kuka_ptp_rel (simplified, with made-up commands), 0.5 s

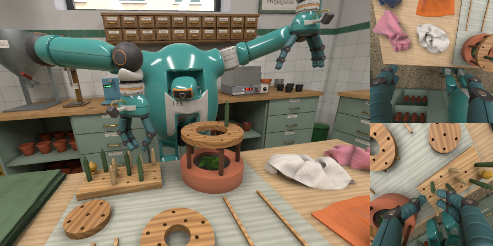R joints 90 67 -78 111 -85 83 8, 424 -203 955, -2 -1 -100, -56 -83 2, 19, tips 0 -18 146, 12 18 147, -12 18 147. L joints 99 92 -60 110 -66 106 -45, 370 336 1158, 0 0 -100, 0 -100 0, 126, tips 0 75 145, 12 -74 147, -12 -74 147. Torso joints 480. Base. Camera 900 -151 1160, -94 17 -30, 19 98 -4

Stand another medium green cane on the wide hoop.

R: PTP_REL {A1 -5.39, A2 -1.96, A3 -2.45, A4 -1.14, A5 -5.91, A6 -4.72, A7 -0.07}
R: GRIP(19.2)
L: PTP_REL {A1 0.05, A2 -0.02, A3 0.02, A4 0.08, A5 0.03, A6 0.02, A7 0.13}
